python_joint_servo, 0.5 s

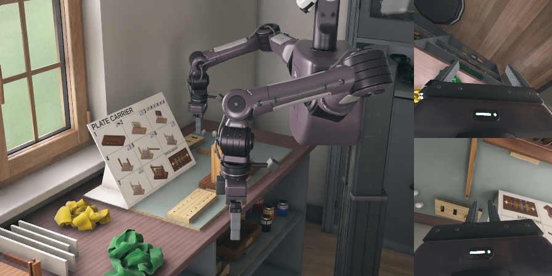R joints 108 74 -127 86 -72 5 111, 436 -501 142, -1 -2 -100, 18 98 -2, 22. L joints 16 121 -27 112 -70 24 104, 332 506 286, 0 0 -100, 0 100 0, 110. Torso joints 778. Base. Camera 387 1724 973, 1 -93 -36, -100 -1 0
right.servo_j([1.889, 1.300, -2.219, 1.501, -1.248, 0.085, 1.940])
right.gripper.move(0.022)
left.servo_j([0.278, 2.112, -0.479, 1.952, -1.221, 0.424, 1.824])
left.gripper.move(0.110)
torso.move(0.778)
base.move(0.000, 0.000, 0.000)

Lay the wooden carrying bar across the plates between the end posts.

right.servo_j([1.578, 1.196, -2.156, 1.143, -1.034, 0.231, 2.064])
left.servo_j([0.279, 2.114, -0.478, 1.952, -1.223, 0.426, 1.823])
torso.move(0.777)
